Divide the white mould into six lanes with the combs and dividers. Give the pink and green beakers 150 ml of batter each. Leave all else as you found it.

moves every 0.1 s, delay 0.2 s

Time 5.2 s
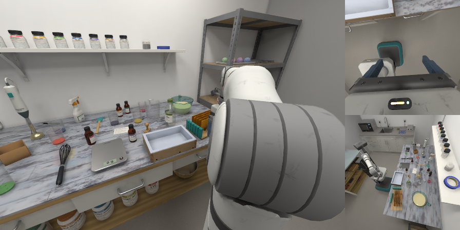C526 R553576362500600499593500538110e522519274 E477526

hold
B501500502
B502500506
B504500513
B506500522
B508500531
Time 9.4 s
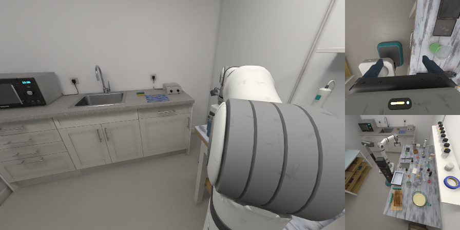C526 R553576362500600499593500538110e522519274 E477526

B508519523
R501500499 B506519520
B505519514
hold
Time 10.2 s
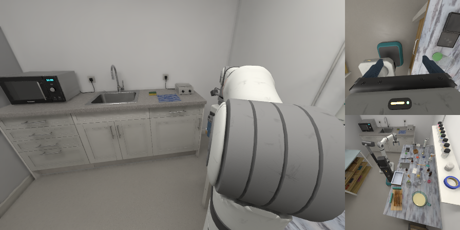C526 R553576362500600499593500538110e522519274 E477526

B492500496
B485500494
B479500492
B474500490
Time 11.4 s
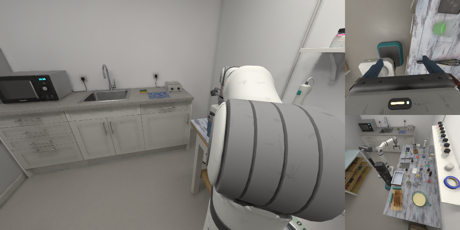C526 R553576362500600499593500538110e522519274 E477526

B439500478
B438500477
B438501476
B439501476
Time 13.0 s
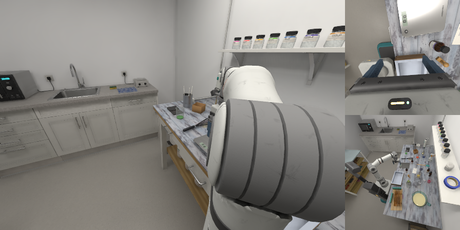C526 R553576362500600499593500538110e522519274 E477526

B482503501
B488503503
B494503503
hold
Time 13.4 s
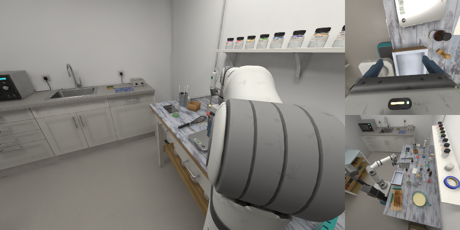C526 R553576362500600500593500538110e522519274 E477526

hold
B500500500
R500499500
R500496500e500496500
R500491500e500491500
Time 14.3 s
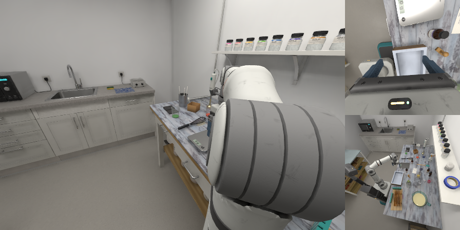C526 R553575362500600499593500538110e522519274 E477526

R500474500e500478500
R500475500e500478500
R500476500e500478500
R500477500e500478500
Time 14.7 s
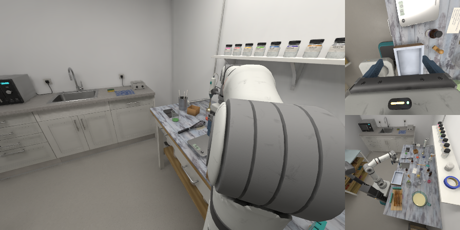C526 R553574362500600499593500538110e522519274 E477526

R500478500e500478500
R500478500e500478500
R500479500e500478500
R500479500e500478500
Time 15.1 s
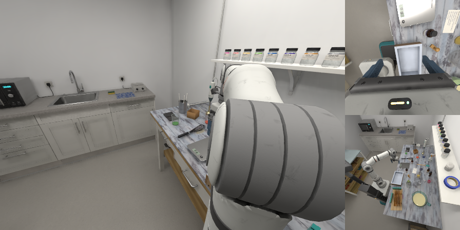C526 R553574362500600499593500538110e522519274 E477526

R500478500e500478500
R500478500e500478500
R500478500e500478500
R500479500e500478500
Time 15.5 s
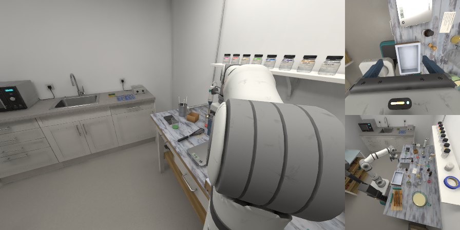C526 R553574362500600499593500538110e522519274 E477526

R500478500e500478500
R500477500e500478500
R500478500e500478500
R500479500e500478500
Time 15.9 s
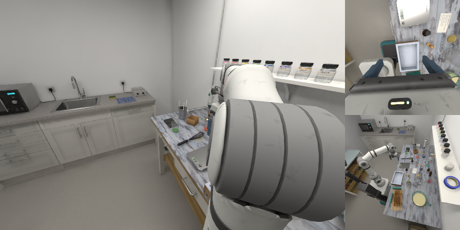C526 R553574362500600499593500538110e522519274 E477526

R500479500e500478500
R500477500e500478500
R500478500e500478500
R500478500e500478500
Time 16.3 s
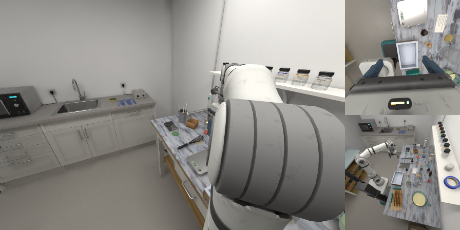C526 R553574362500600499593500538110e522519274 E477526

R500479500e500478500
R500478500e500478500
R500478500e500478500
R500478500e500478500
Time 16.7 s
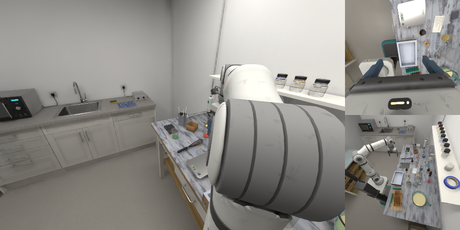C526 R553574362500600499593500538110e522519274 E477526

R500481500e500478500
R500485500e500479500
R500490500e500485500
R500494500e500493500
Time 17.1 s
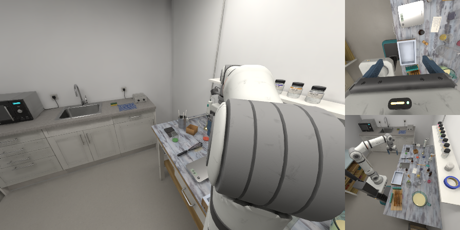C526 R553575362500600499593500538110e522519274 E477526

hold
hold
hold
hold
E494502
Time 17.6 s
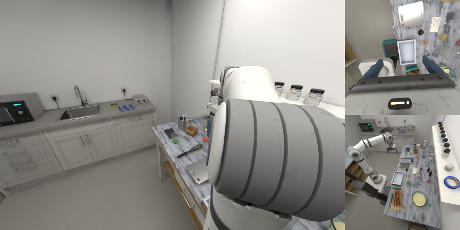C526 R553576362500600499593500538110e522519274 E477526

E474509
E443519
E408531
E379541
E361547
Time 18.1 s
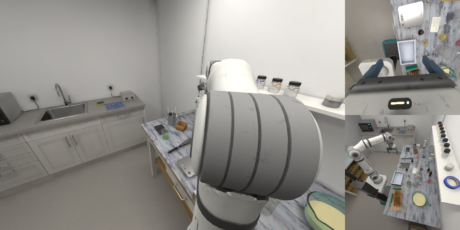C529 R526574370500600499584500554110e512518278 E466530

E355549
E363546
E384539
E417528
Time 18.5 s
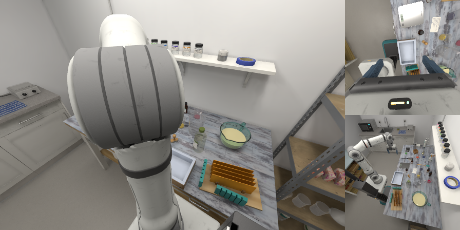C541 R441570363501600500539500592110e481513279 E433541

hold
hold
hold
hold
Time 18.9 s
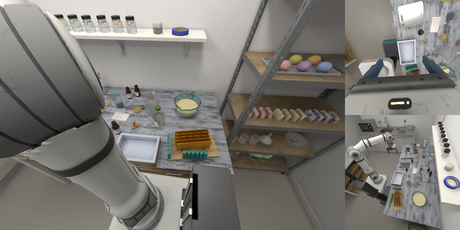C546 R406568343501600500512500599110e468511273 E416547

hold
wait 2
R512500502500504500460
R526500505500508499460
R542499508500512499460
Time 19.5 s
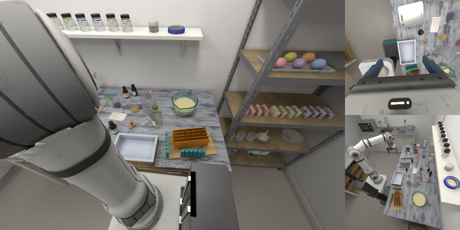C546 R407568343501600500513500599108e469511272 E416547

R551500509499515498460
R556500510499517498460
R557500510499518497460
R557500511500518497462
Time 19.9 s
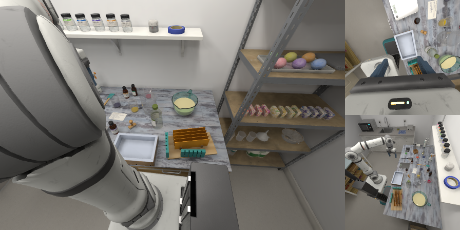C546 R427568346502600498533501594072e472511266 E416547

R556500511500517497500
R556499511499517497500
R555502510498518497500
R548516509498518498500
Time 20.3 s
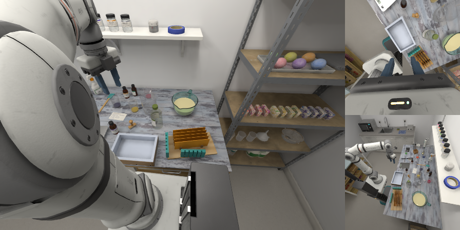C546 R450568350505600496556500583036e472511262 E416547

R539533507499518498500
R530545506499518498500
R525550505498518498500
R522552505498518498500
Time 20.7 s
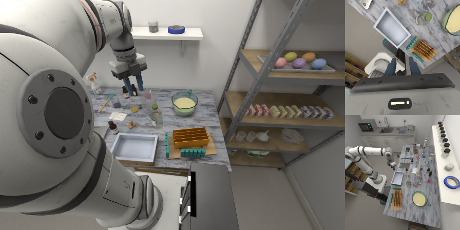C546 R468579353505600493576501565034e470511265 E416547

R522552504498517498500
R521552504498517499500
R521552504498517499500
R521552504498517499500
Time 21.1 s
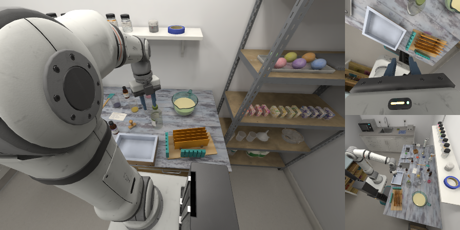C546 R477601355504599488590501544034e470511274 E416547

R521552504499517499500
R521552504499517498500
R520549504499517498500
R516541503499514499500
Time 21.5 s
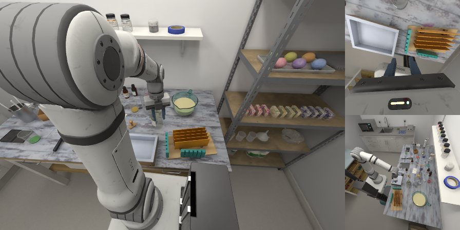C546 R486624356502599484598501520034e472513289 E416547

R512530502499510500500
R507516501499505500500
R502505500500502499500
R500500500
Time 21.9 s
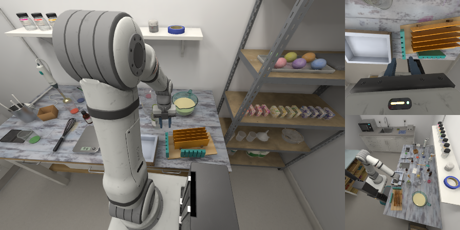C546 R491637357500598482600501505034e476516300 E416547

hold
R500501500
R500510499
R500521497
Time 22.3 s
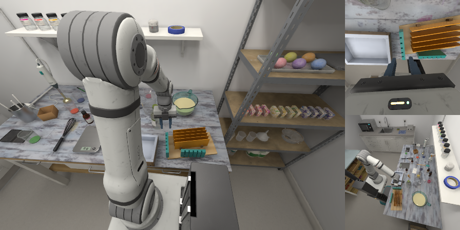C546 R491638357501598483600500504034e476516300 E416547

R501533496
R501541495
R501538494
R500528495501499500500
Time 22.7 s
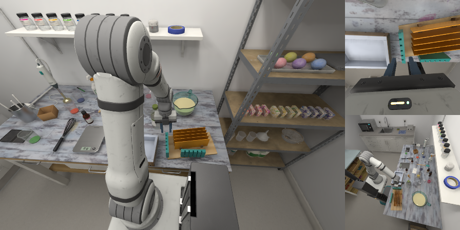C546 R492650355501598482600500504034e478519309 E416547

R500514498
R500504499
hold
hold
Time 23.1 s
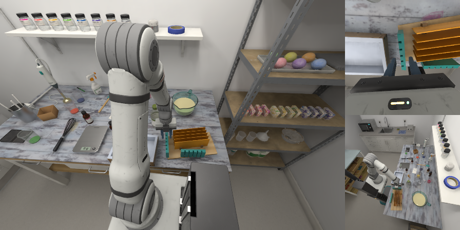C546 R492658354501599483600500505034e479521314 E416547

R500507499
R500515497499501501500
R500519496
R501519497
R500518497
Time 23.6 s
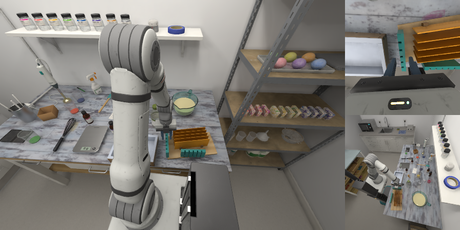C546 R492662353500598482600501504034e481524318 E416547

R500516497
R500509499
R500503499
hold
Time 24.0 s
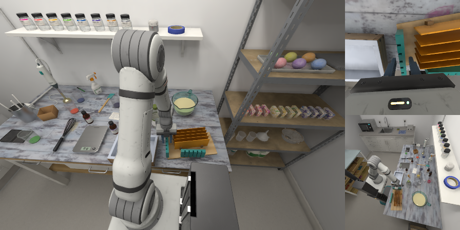C546 R492669352500598482600501504034e482527323 E416547

R500500500500500500466
hold
hold
hold
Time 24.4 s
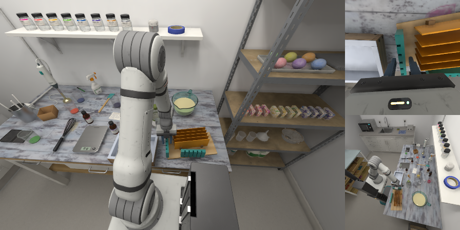C546 R492669352500598482600501504034e482527323 E416547

hold
hold
hold
hold
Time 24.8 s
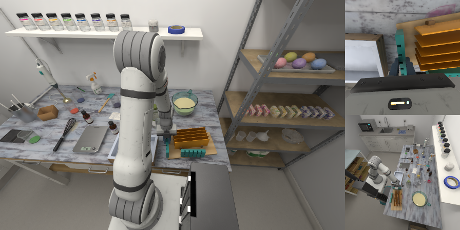C546 R492669352500598482600501504017e482527323 E416547

R500489500
R499477499
R493464497500501500500
R486457495500503500500
R476460492500505500500
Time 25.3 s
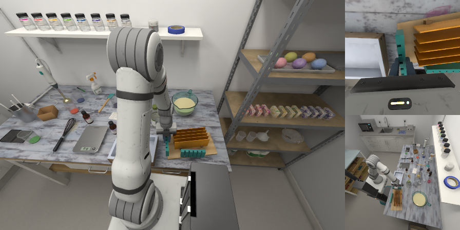C546 R491661351500598483600501504017e480522316 E416547

R467468488500506500500
R459482485500506500500
R456495485499506500500
R466507488499504501500
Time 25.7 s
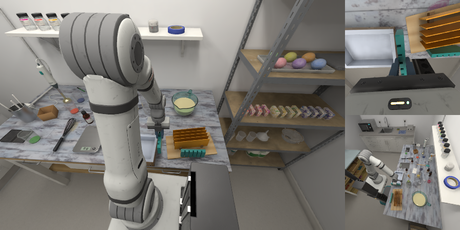C546 R478647347499599483600500496017e472515300 E416547

R480513493500503501500
R492510497
R497504499
hold
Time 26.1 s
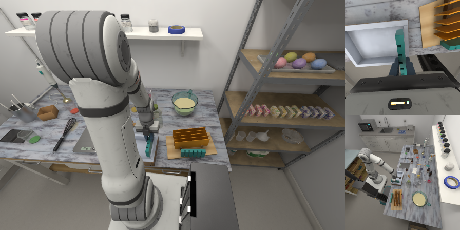C546 R468651343498598483600500491017e469516301 E416547

hold
R502504502
R503509504
R502511503
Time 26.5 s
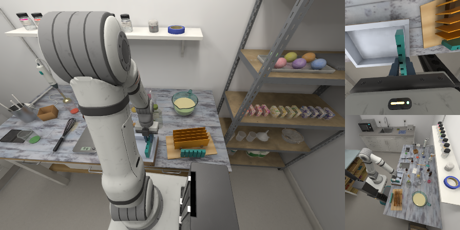C546 R468652344498599483600500491017e469516302 E416547

R500511502
R500510500
R500509500
R500505500
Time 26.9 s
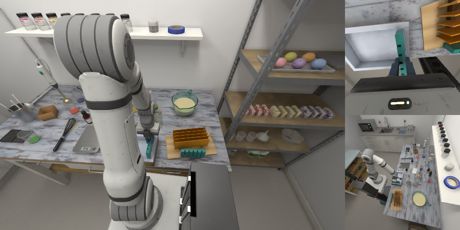C546 R468657345498598483600500491017e469518308 E416547

hold
hold
hold
R501506500
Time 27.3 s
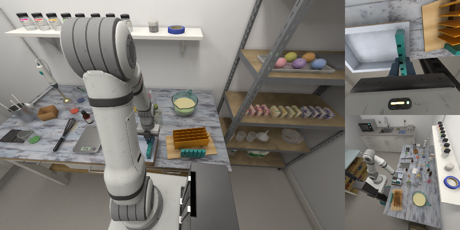C546 R468658345498598483600500491017e469519309 E416547

R501513500
R501517500
R500516500
R501514500
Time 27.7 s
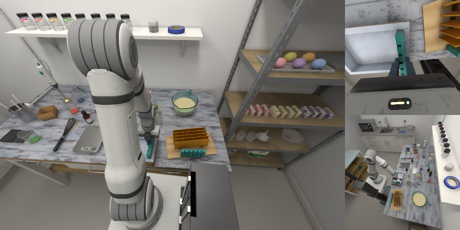C546 R469663345498598483600500491017e469521314 E416547

R502511500
R502509500
R501507499
R501504500500499499500
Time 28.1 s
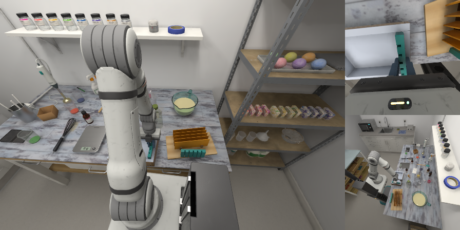C546 R469668344498598483600501491017e470523319 E416547

hold
hold
R500501500500500500514
hold
